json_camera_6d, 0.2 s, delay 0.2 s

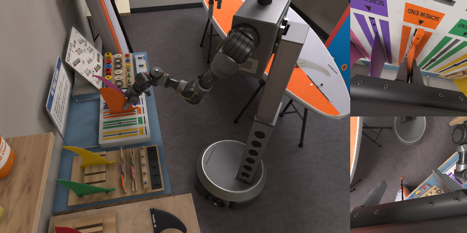R 208 -553 1335, 1 69 73, -46 65 -60, 110. L -288 -56 1472, -56 64 52, 17 71 -68, 8. Base. Camera 1105, -1 -68 -73
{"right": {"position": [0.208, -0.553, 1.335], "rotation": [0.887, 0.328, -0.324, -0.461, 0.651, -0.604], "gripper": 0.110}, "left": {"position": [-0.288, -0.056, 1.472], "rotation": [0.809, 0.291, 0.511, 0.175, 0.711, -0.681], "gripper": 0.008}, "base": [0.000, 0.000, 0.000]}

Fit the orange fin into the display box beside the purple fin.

{"right": {"position": [0.208, -0.553, 1.335], "rotation": [0.887, 0.328, -0.324, -0.461, 0.650, -0.604], "gripper": 0.110}, "left": {"position": [-0.306, -0.046, 1.479], "rotation": [0.713, 0.389, 0.584, 0.169, 0.713, -0.681], "gripper": 0.000}, "base": [0.000, 0.000, 0.000]}
